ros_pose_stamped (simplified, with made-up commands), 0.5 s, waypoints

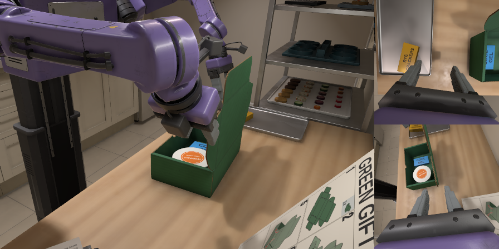R 663 -213 213, -4 64 -76, 100 5 -1, 40. L 513 261 122, 34 -3 -94, -9 -100 0, 73. Base. Camera 868 -621 443, -45 79 -43, 86 51 4
right_pose: {position: {x: 0.6629, y: -0.2127, z: 0.2127}, orientation: {x: -0.646, y: -0.681, z: -0.234, w: 0.252}}
right_gripper: {position: 0.0400}
left_pose: {position: {x: 0.5128, y: 0.2614, z: 0.1219}, orientation: {x: 0.984, y: -0.044, z: 0.171, w: 0.008}}
left_gripper: {position: 0.0733}
base: {forward: 0.0000, left: 0.0000, turn_left: 0.000}

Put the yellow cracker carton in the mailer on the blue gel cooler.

right_pose: {position: {x: 0.6633, y: -0.2129, z: 0.2124}, orientation: {x: -0.647, y: -0.681, z: -0.234, w: 0.252}}
left_pose: {position: {x: 0.5039, y: 0.3667, z: 0.1037}, orientation: {x: 0.984, y: -0.087, z: 0.156, w: 0.013}}
